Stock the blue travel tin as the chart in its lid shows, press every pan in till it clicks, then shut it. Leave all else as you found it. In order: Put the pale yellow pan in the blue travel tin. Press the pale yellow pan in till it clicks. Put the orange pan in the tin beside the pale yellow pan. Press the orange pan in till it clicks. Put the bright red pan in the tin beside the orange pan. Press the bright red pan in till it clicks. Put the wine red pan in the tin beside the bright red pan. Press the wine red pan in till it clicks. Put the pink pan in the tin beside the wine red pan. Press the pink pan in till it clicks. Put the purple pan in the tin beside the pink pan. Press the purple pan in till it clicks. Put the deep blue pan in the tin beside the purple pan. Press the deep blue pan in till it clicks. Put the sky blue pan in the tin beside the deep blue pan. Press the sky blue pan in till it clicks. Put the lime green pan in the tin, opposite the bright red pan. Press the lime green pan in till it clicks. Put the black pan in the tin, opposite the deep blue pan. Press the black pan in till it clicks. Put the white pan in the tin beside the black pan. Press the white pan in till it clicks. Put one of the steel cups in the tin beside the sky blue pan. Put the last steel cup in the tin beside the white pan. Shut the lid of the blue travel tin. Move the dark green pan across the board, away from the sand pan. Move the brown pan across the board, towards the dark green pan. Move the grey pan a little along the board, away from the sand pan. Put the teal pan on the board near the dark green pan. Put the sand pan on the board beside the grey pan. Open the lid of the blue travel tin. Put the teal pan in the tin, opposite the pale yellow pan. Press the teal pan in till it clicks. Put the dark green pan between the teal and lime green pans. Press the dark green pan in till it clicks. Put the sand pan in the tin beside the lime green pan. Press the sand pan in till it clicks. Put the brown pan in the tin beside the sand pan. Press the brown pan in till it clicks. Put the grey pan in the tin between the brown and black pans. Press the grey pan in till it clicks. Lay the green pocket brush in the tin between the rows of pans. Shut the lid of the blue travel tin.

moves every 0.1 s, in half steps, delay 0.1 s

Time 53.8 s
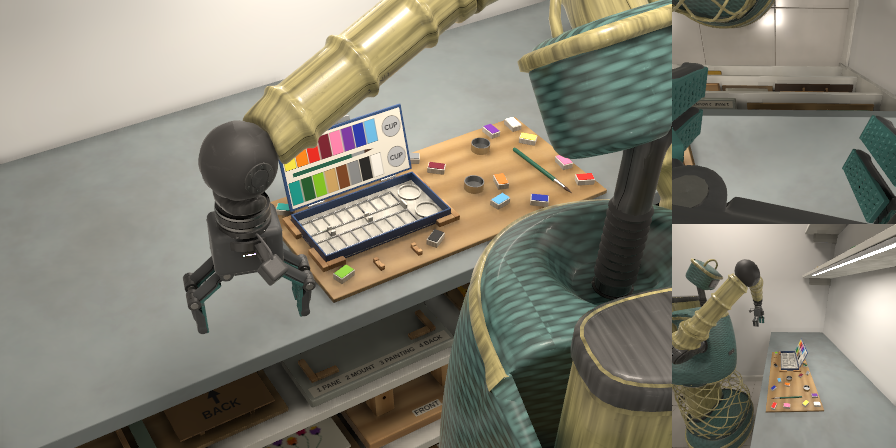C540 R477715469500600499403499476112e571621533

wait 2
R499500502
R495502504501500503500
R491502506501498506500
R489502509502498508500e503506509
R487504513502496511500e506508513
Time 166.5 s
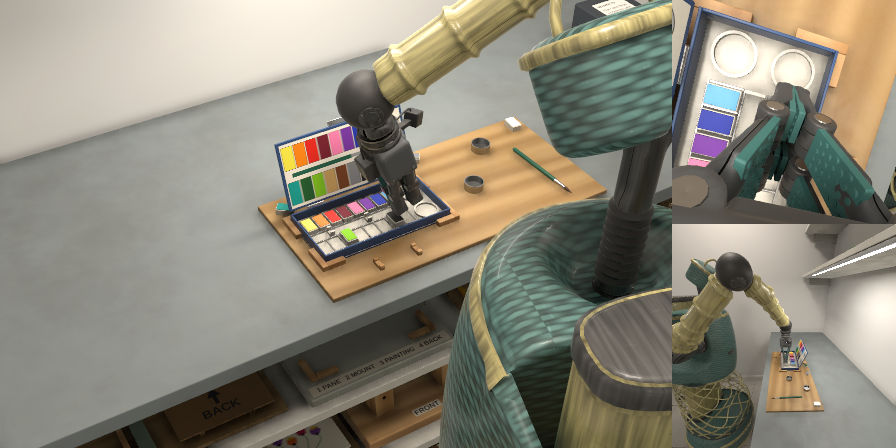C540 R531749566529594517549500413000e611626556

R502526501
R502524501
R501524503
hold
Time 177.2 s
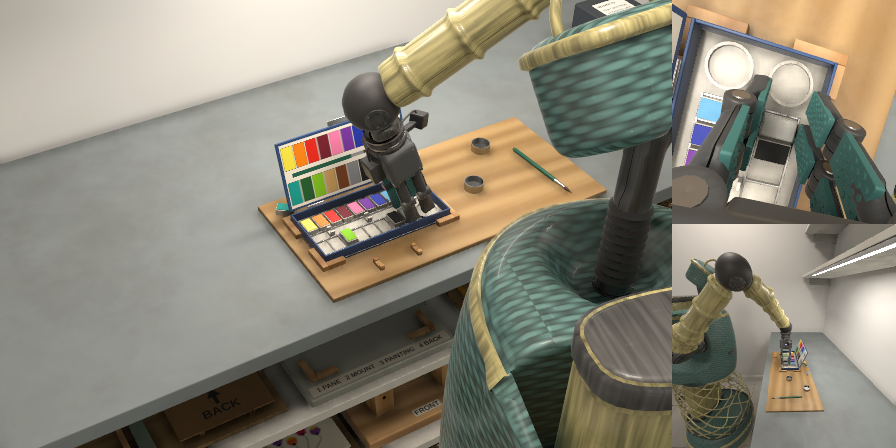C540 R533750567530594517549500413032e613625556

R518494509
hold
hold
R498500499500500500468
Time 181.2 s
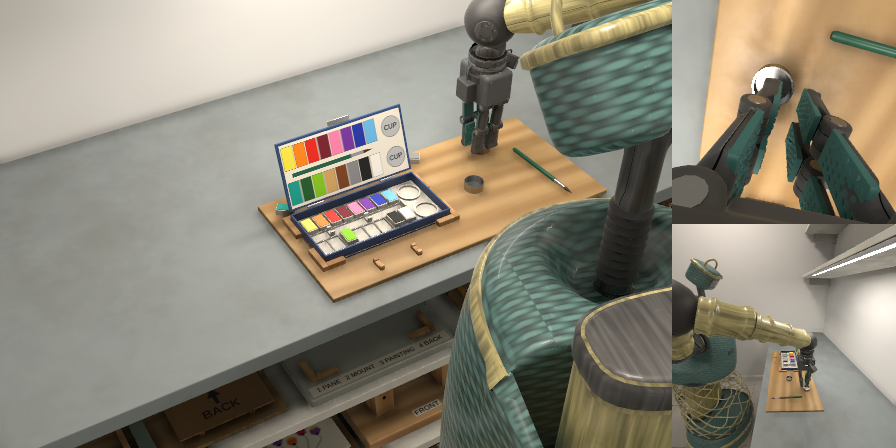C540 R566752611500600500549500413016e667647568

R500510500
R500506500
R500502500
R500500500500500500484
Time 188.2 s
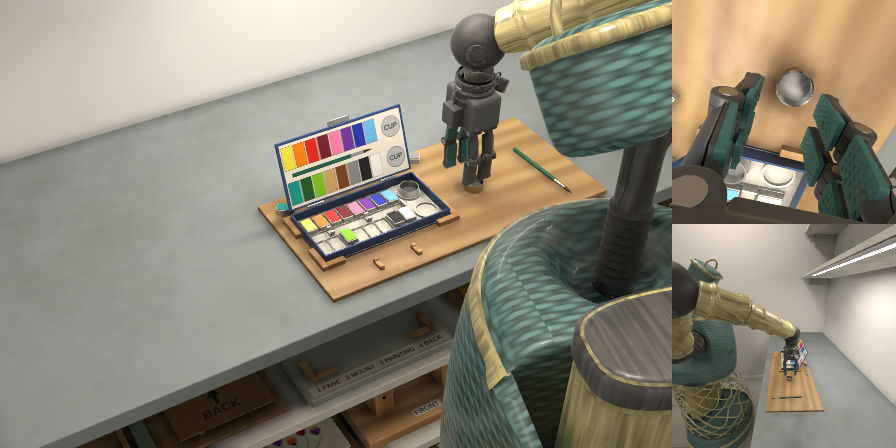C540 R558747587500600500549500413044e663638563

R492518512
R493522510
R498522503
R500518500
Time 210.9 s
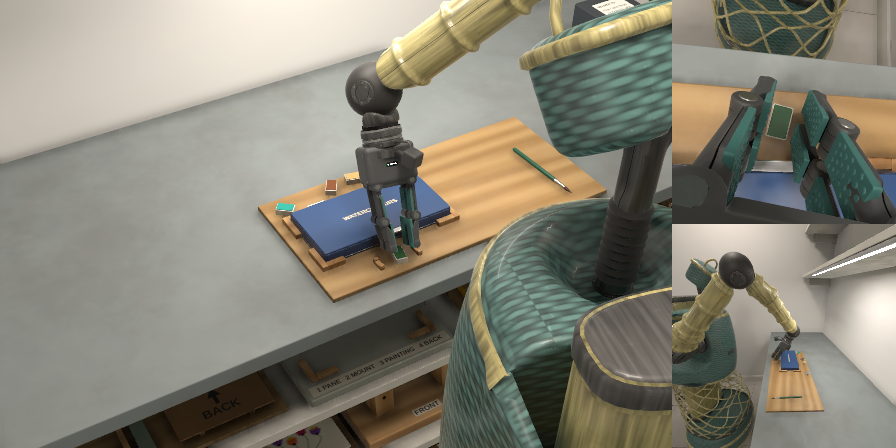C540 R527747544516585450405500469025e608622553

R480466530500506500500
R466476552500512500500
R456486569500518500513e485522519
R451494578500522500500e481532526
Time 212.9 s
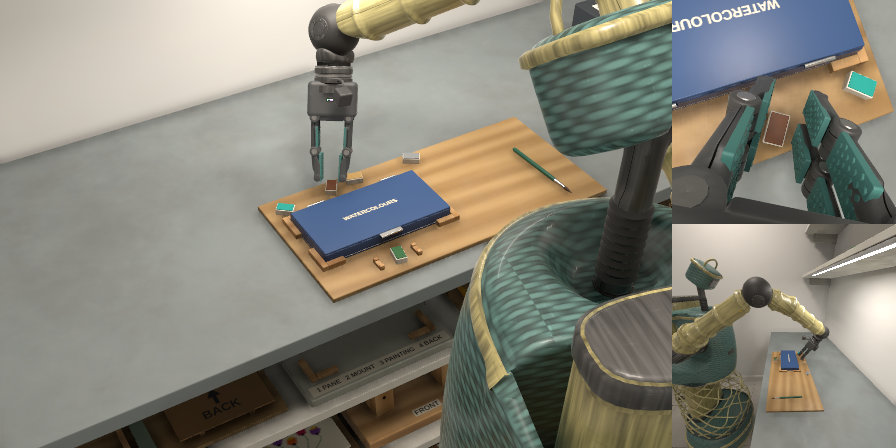C540 R501750586496585447400500507027e593642565

R500508500
R500504500
R500500500500502500483
hold
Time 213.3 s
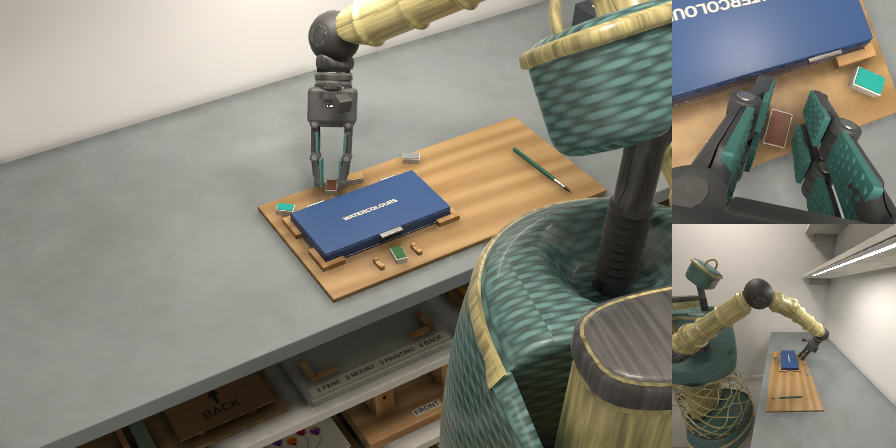C540 R501752586496585447400500507027e593643565

R500500500500500500500
R500500500
hold
hold
R500492500
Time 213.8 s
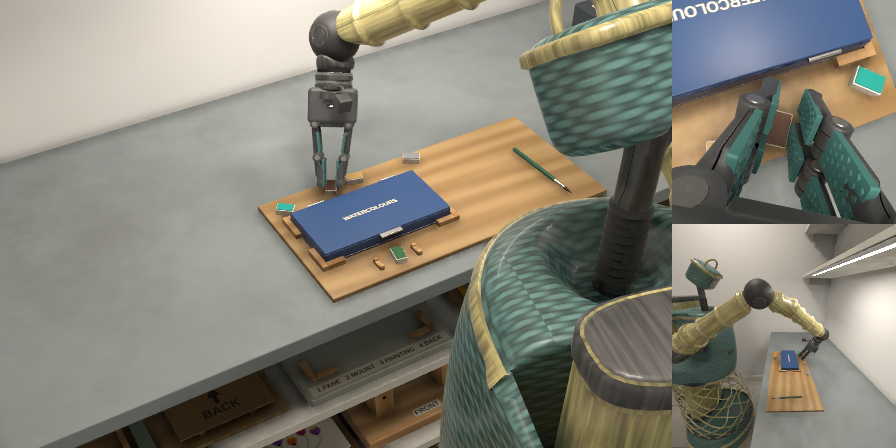C540 R501752586496585447400500507018e593643565

R500484500
R501470498
R503460492
R507458468e518468483
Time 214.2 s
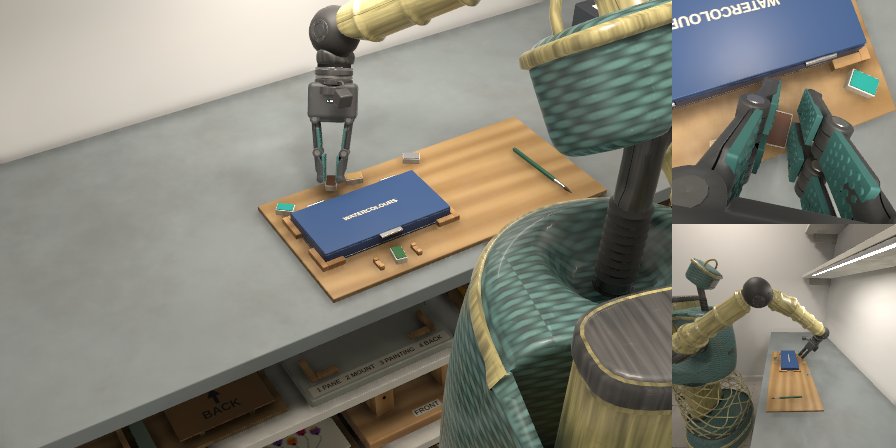C540 R501746585496585447400500507018e594639563

R511466440e525458476
R517478413e525452469
R522488397e525450466
R524496391e525452466
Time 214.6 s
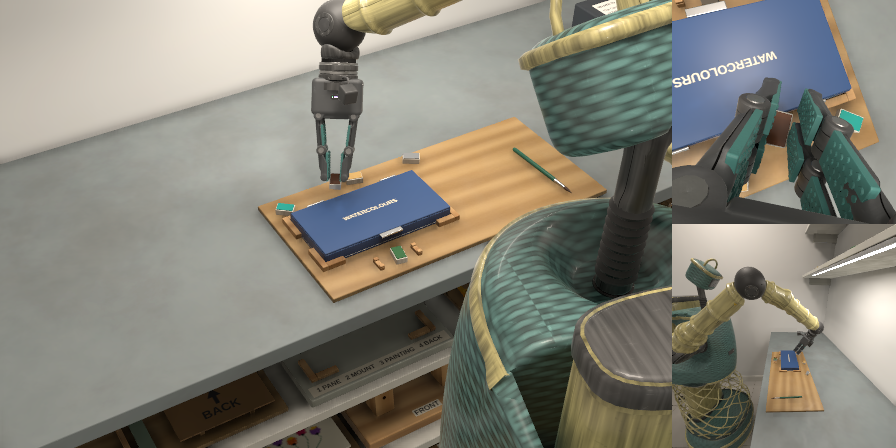C540 R504742571496585448400500507018e599629557

R522498390e521456468
R522502390e517462468
R523506393e513466470
R521518403e504478479
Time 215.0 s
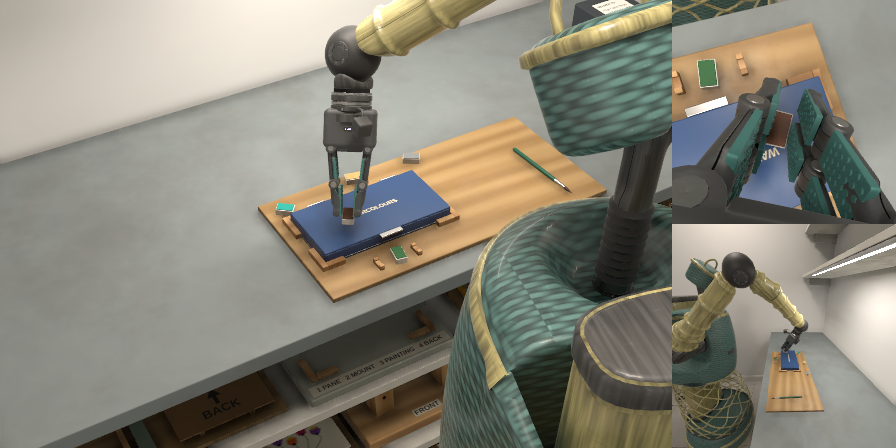C540 R509742547496585448400500507018e603620549

R516532422
R509544453
R504544483
R499532497
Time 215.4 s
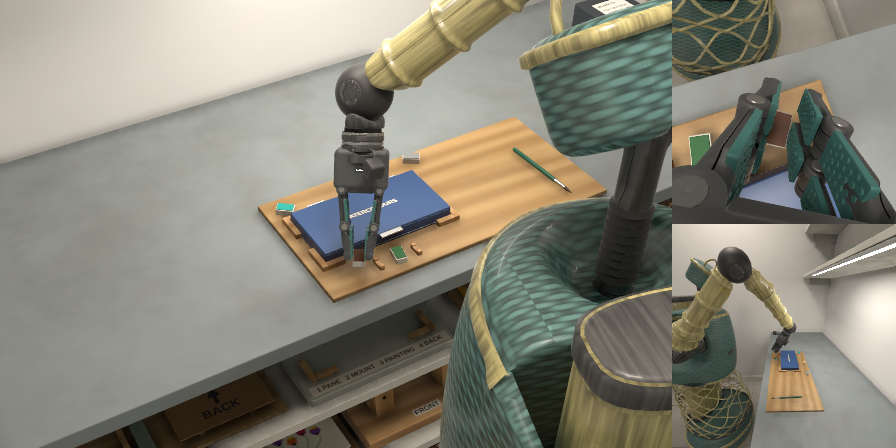C540 R512749533496585447400500507018e601620549

R500516500500498500500
R500506500
R500502500
hold
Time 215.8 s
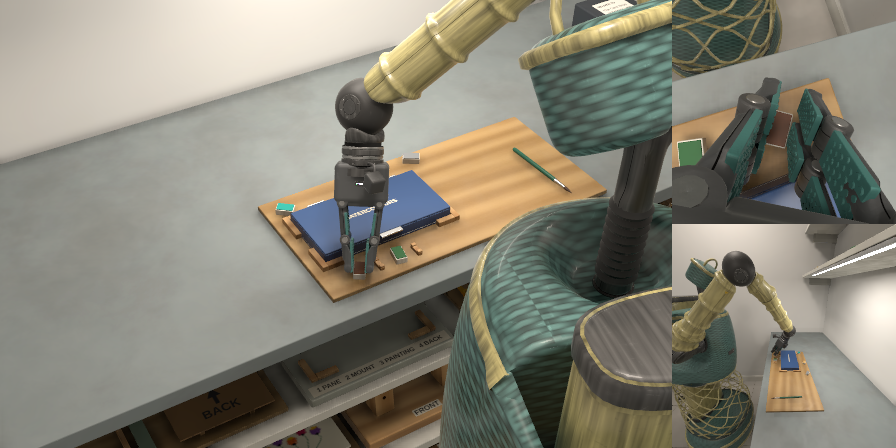C540 R512752533497585447400500506018e600621550

hold
R500500500
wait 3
R500500500500500500510
R500500500500500500507
hold
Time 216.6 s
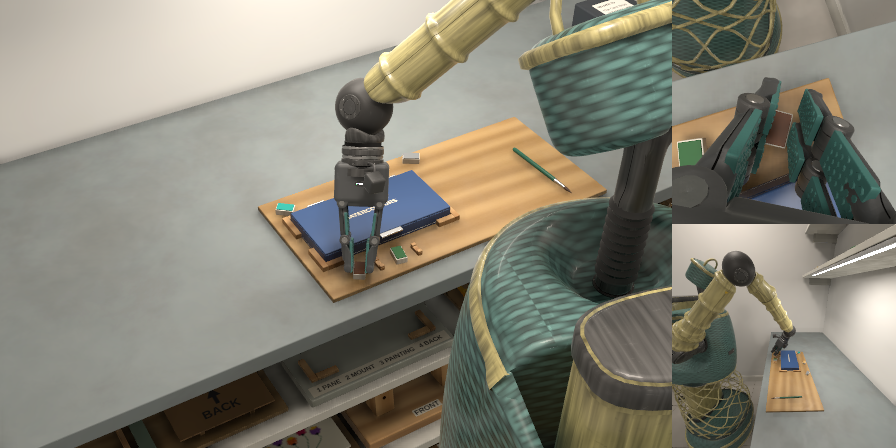C540 R512752533497585447400500506028e600621550

hold
hold
hold
R500494500
R500486500
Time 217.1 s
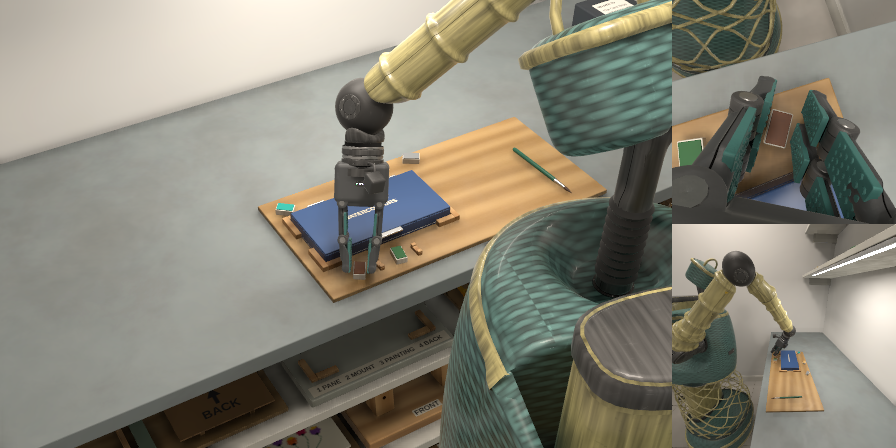C540 R512751533497585447400500506025e600621549

R500472500
R501462503
R507460522
R517464547503500499500
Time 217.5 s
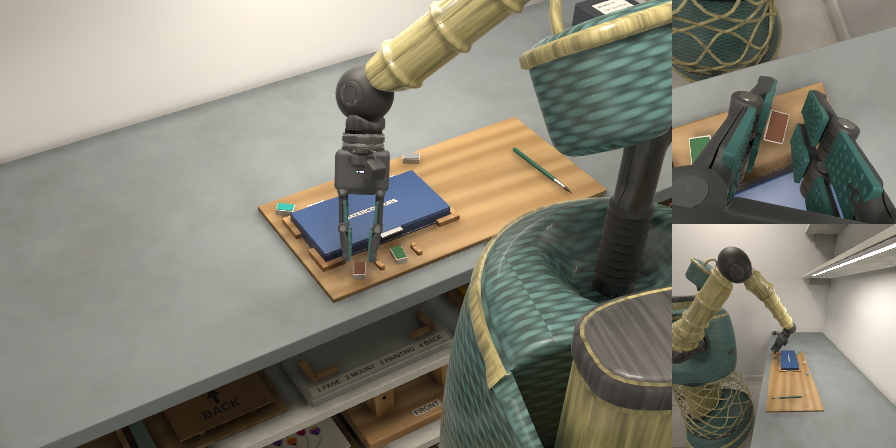C540 R513745535497585447400500506025e603618547

R524476573506500499500
R529488586507500500513
R531496595508500498500e525508517
R534500597508500498500
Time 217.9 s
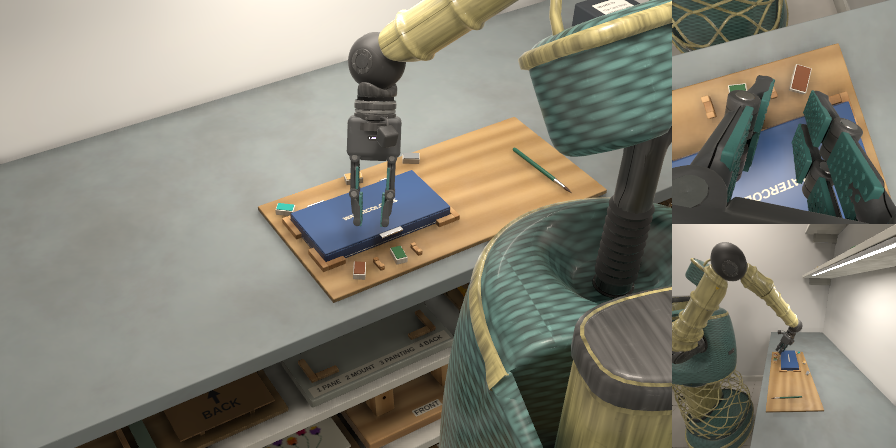C540 R518741553497587451400500506038e609618549

R533500596510500499500
R531502595510500499500
R531500595510500499500
R533500596511500498500
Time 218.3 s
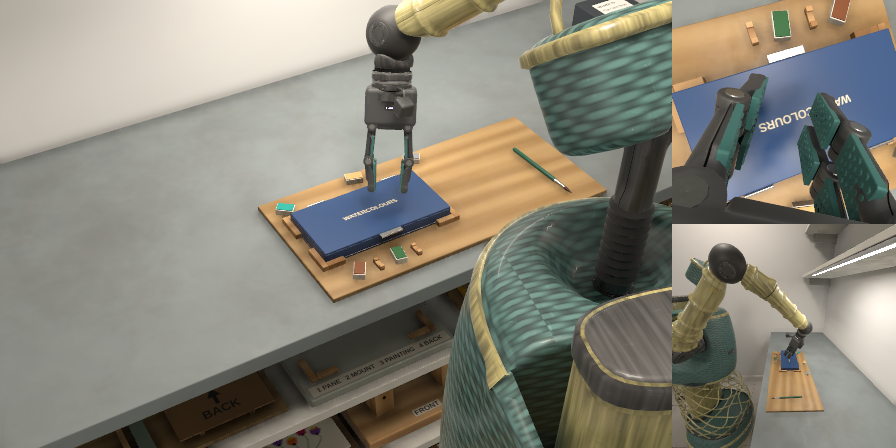C540 R525741574497590457400499507038e613620552

R533500596511500498500e512516518
R530502592510500499500
R532506593508498498500
R530510589508498498500
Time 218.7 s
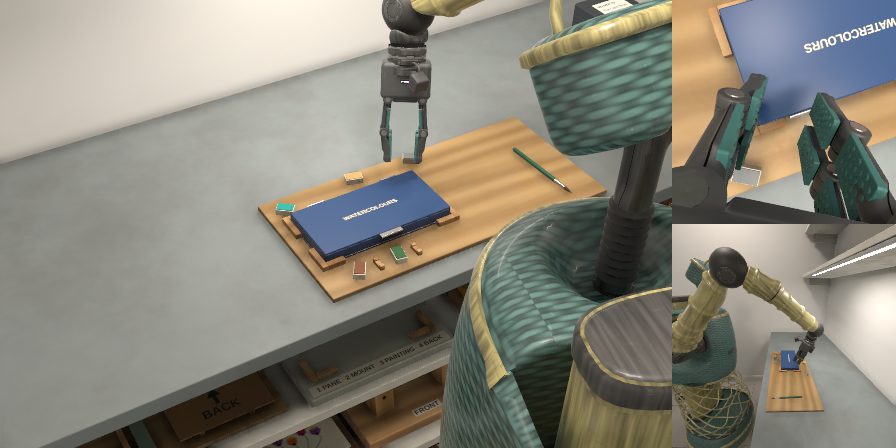C540 R533742595498593463400500506038e616624556

R521518566
R513526542504500501500
R507518522
R501506506
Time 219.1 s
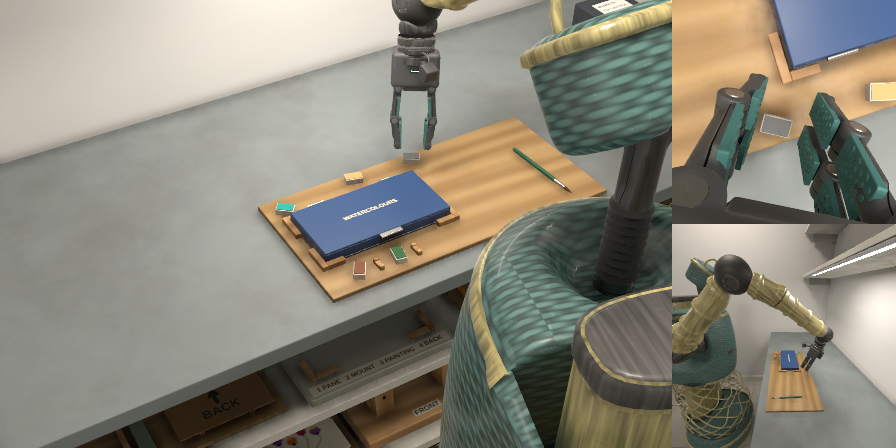C540 R536746606498594465400500506038e616628560

hold
hold
R498514499
R497528498500498500500
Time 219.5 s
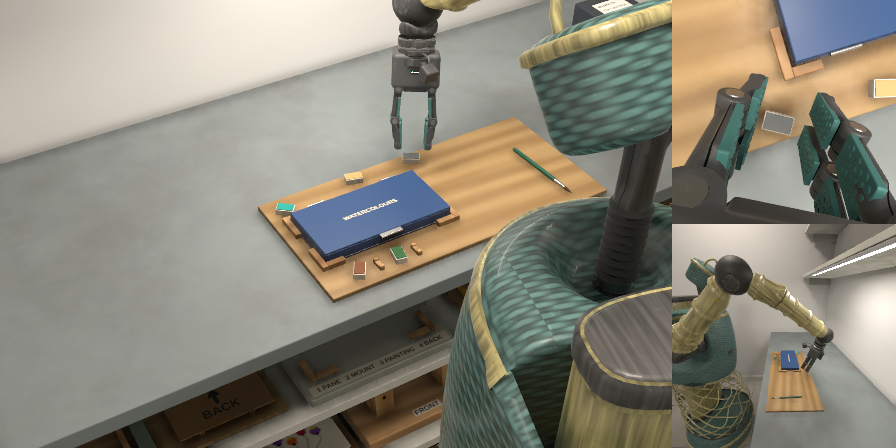C540 R536747605498594466400500506038e615629560

R497532498
R498524499500498500500
R500514500e502510508
R500508500
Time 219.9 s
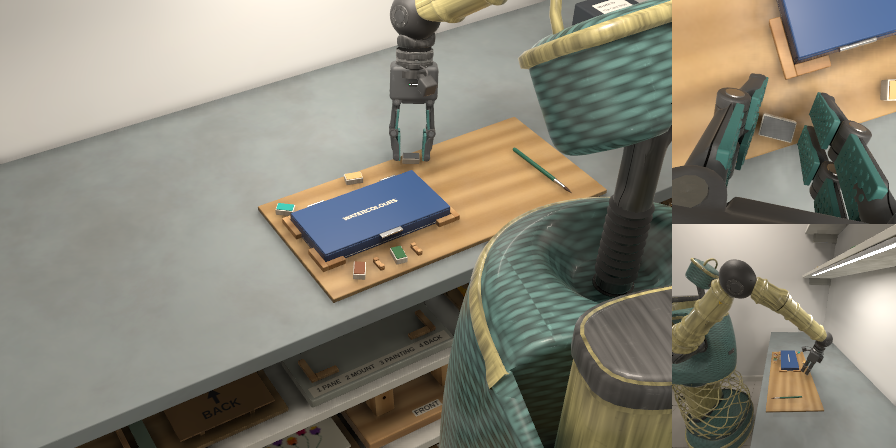C540 R536753605498594466400500505038e614631562

hold
hold
R501500498500500500482
R500500500
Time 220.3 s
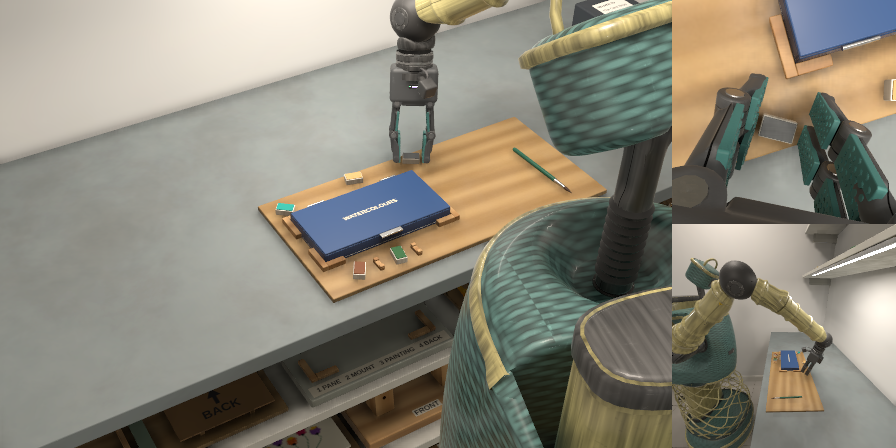C540 R536753605498594466400500505032e614632563

hold
hold
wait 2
R500492500
R500484500
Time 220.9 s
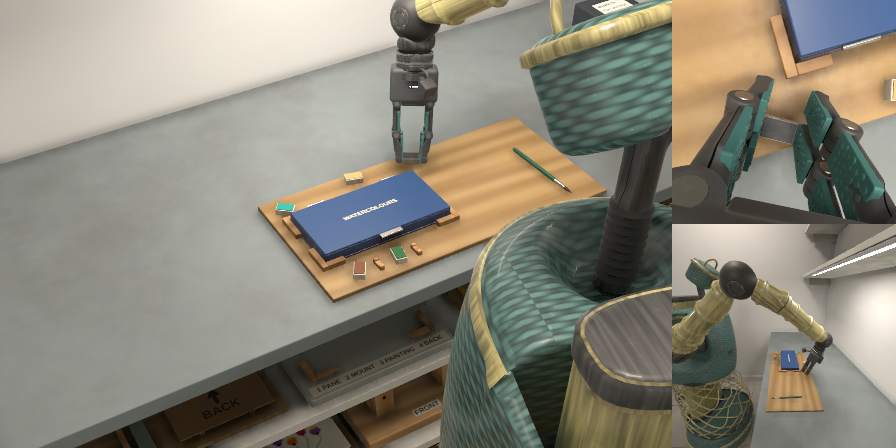C540 R536753605498594466400500505029e614632562

R499470497
R501460498500502500500
R506458494500506500500
R512464489500512500500
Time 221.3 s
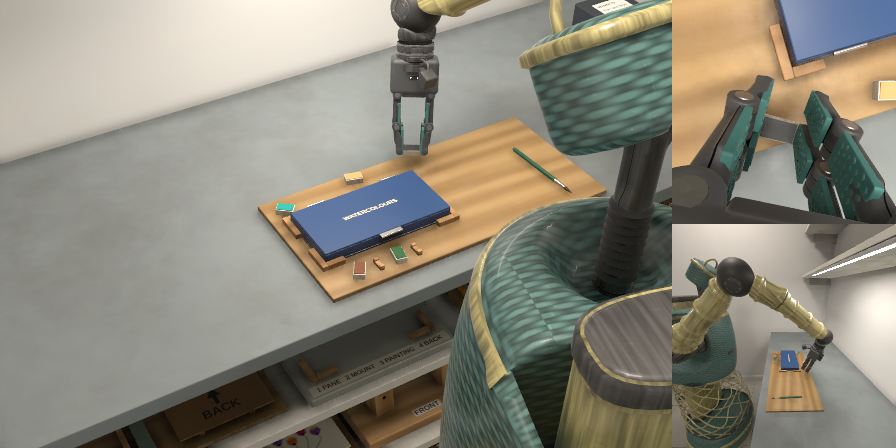C540 R536746605498594466400500506029e616627559

R521476483500518500500
R526484479500522500500
R527494477498524499500e532478480
R529502478498524499500e533482483
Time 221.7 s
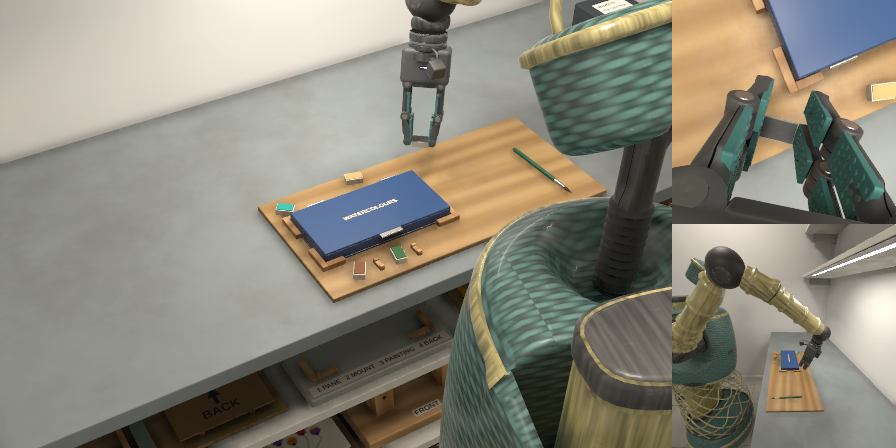C540 R541741601493594467402500520029e622622555

R525508480500522500500
R522512481500520500500
R517522485500520500500
R514532490500518500500
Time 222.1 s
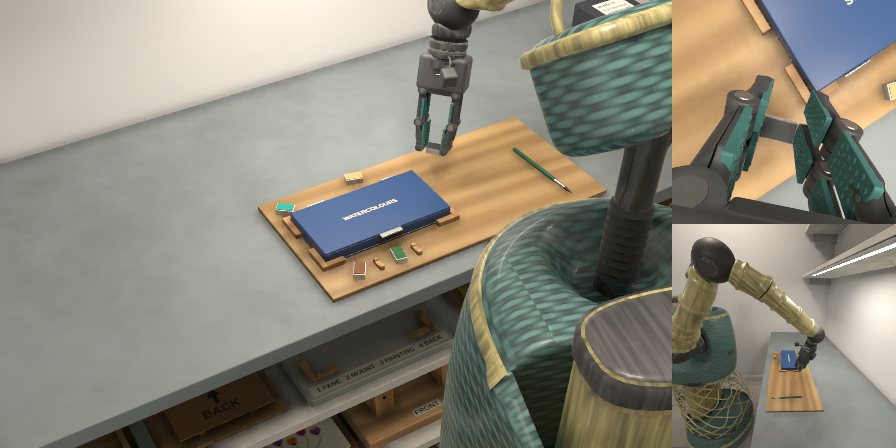C540 R546745596487594468407500538029e626619552

R508540496500512500500
R501542498
R500530500
R500514500
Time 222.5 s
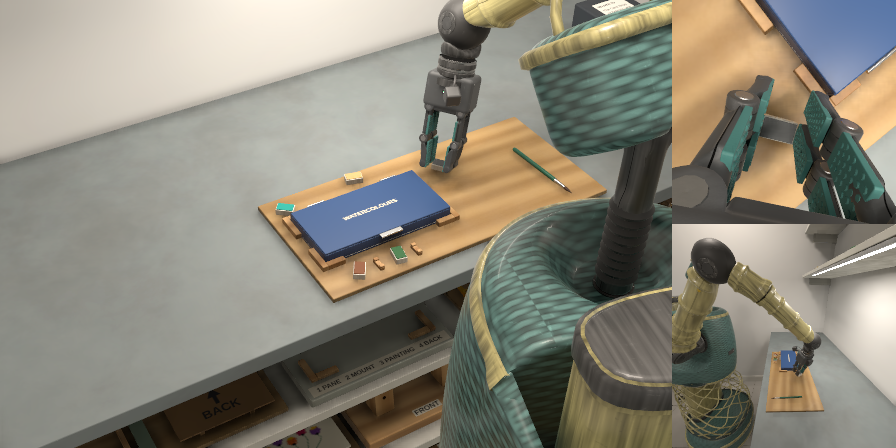C540 R547753596485594469409500542029e625621554

R499504497
hold
hold
R500502500500500500510
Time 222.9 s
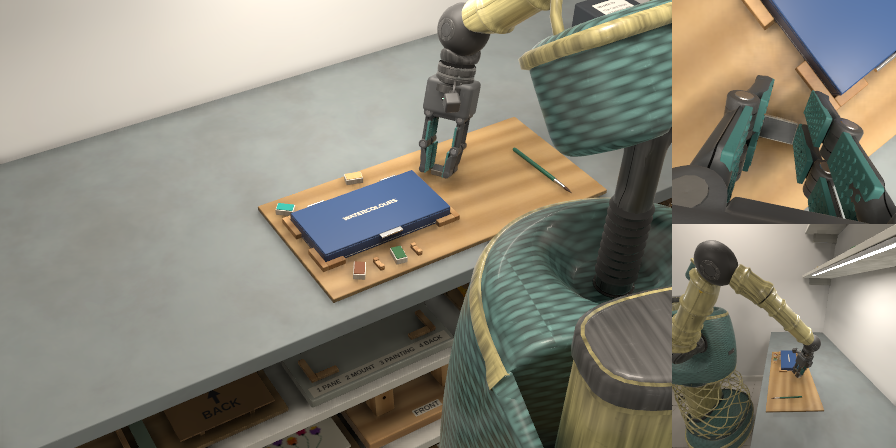C540 R547753596486594469409500542029e625621554

R500502500500500500507
hold
hold
hold
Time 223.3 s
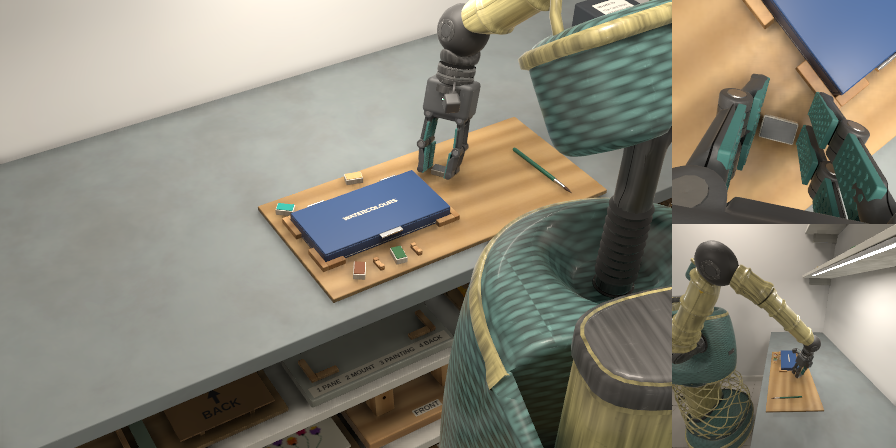C540 R547753596486594469409500542036e625621554

R498498499
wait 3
R500492500
R500484500
R500470500
R495460497e513486487
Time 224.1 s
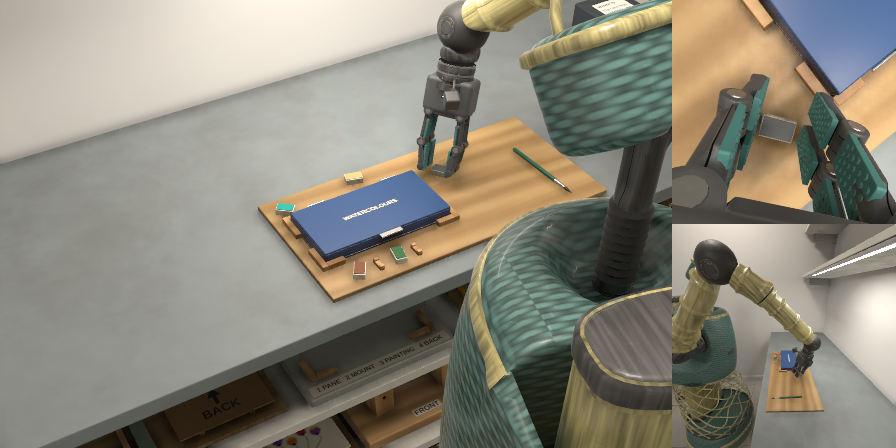C540 R547750596486594469409500542036e625620553

R473456490496498502500e503492492
R449462483492496504500e486500500
R423476475488492504500e468514512
R407488467485490504503e455528525
